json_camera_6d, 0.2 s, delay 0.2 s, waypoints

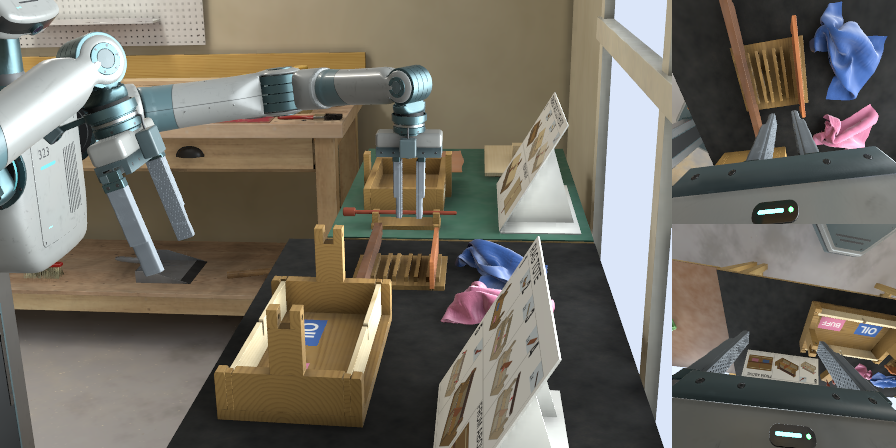R -225 30 1260, 34 91 25, 14 -31 94, 128. L 149 -25 1907, 2 95 31, 99 2 -15, 29. Base. Camera 1559, -3 -95 -31
{"right": {"position": [-0.225, 0.030, 1.260], "rotation": [-0.931, 0.280, 0.234, 0.141, -0.313, 0.939], "gripper": 0.128}, "left": {"position": [0.149, -0.025, 1.907], "rotation": [0.147, -0.306, 0.941, 0.989, 0.021, -0.148], "gripper": 0.029}, "base": [0.000, 0.000, 0.000]}

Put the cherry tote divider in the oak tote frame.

{"right": {"position": [-0.225, 0.030, 1.261], "rotation": [-0.933, 0.274, 0.235, 0.145, -0.313, 0.939], "gripper": 0.128}, "left": {"position": [0.206, 0.013, 1.987], "rotation": [0.144, -0.315, 0.938, 0.989, 0.009, -0.149], "gripper": 0.029}, "base": [0.000, 0.000, 0.000]}
